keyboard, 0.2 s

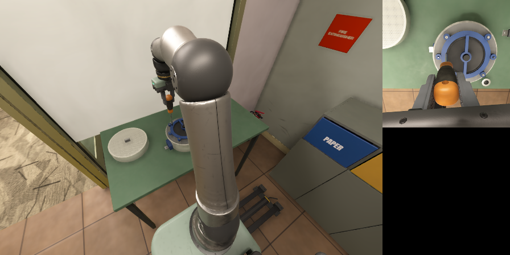R -108 402 554, 0 100 0, 82 0 57, 31. Base. Camera 723, 0 73 68, 100 0 0

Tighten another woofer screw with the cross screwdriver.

> d15 f1 s26 q25 x9
